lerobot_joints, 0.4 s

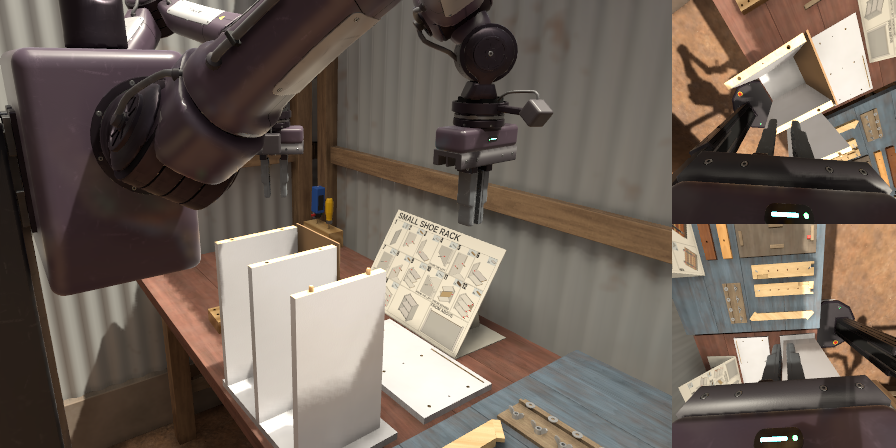R joints 150 46 -137 109 -79 35 -131, 448 -273 512, 1 0 -100, -100 -3 -1, 7. L joints 138 39 -115 129 -72 32 55, 361 129 473, 1 -1 -100, 84 -54 1, 20. Torso joints 872. Base. Camera -73 -705 711, 54 78 -31, 82 -57 1
{"right_j1.pos": 149.8, "right_j2.pos": 45.7, "right_j3.pos": -137.0, "right_j4.pos": 109.5, "right_j5.pos": -79.0, "right_j6.pos": 35.3, "right_j7.pos": -130.9, "right_grip.pos": 7, "left_j1.pos": 138.1, "left_j2.pos": 38.9, "left_j3.pos": -114.8, "left_j4.pos": 129.5, "left_j5.pos": -71.6, "left_j6.pos": 31.9, "left_j7.pos": 55.0, "left_grip.pos": 18, "t1.pos": 871.6, "forward.pos": 0.0, "left.pos": 0.0, "turn_left.pos": 0.0}

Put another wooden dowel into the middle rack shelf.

{"right_j1.pos": 149.7, "right_j2.pos": 45.5, "right_j3.pos": -137.0, "right_j4.pos": 109.3, "right_j5.pos": -78.9, "right_j6.pos": 35.3, "right_j7.pos": -130.9, "right_grip.pos": 8, "left_j1.pos": 134.6, "left_j2.pos": 55.0, "left_j3.pos": -127.8, "left_j4.pos": 127.2, "left_j5.pos": -76.2, "left_j6.pos": 18.7, "left_j7.pos": 60.1, "left_grip.pos": 18, "t1.pos": 871.3, "forward.pos": 0.1, "left.pos": -0.3, "turn_left.pos": 0.0}
